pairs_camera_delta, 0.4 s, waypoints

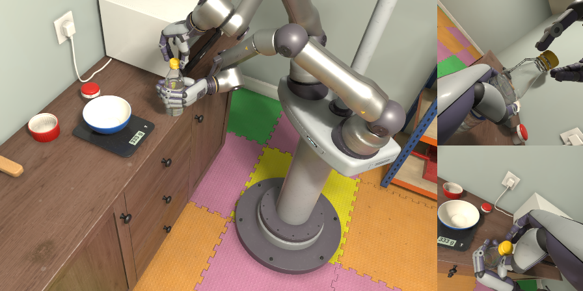R -130 -256 1211, -9 66 75, -75 -54 38, 38, tips 17 24 137, 25 79 138, 6 79 138, -11 30 88. L -186 -194 1299, -98 -22 1, 18 -76 62, 9, tips 16 -39 134, 24 -67 135, 5 -61 135, -13 -63 131. Camera 997, 9 -66 -75

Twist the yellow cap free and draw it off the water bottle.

R: position x=+0 y=+0 z=+0 rotation rx=+0.0 ry=-0.1 rz=-0.1 grip=-10 thumb thumb_x=+0 thumb_y=+5 thumb_z=+0 index index_x=+0 index_y=-5 index_z=+0 middle middle_x=+0 middle_y=-5 middle_z=+0 ring ring_x=+0 ring_y=+0 ring_z=+0 | L: position x=+0 y=+0 z=+0 rotation rx=-0.1 ry=+0.2 rz=-0.2 grip=-8 thumb thumb_x=+4 thumb_y=-14 thumb_z=-5 index index_x=+0 index_y=+8 index_z=-2 middle middle_x=+0 middle_y=-1 middle_z=+0 ring ring_x=+0 ring_y=+1 ring_z=+0
